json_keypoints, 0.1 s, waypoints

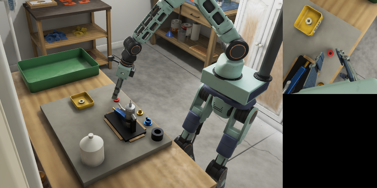R 485 -332 924, 17 -21 -96, -77 -64 0, 51. Base. Camera 1143 560 1698, -56 -60 -58, -75 66 4
{"arm": {"points": [464.6, -306.2, 1038.9, 512.7, -309.3, 923.4, 457.9, -354.6, 923.7]}, "base": [0.0, 0.0, 0.000]}

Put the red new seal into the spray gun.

{"arm": {"points": [464.9, -305.2, 1028.5, 513.0, -308.4, 913.1, 458.3, -353.7, 913.3]}, "base": [-0.1, 0.0, 0.000]}
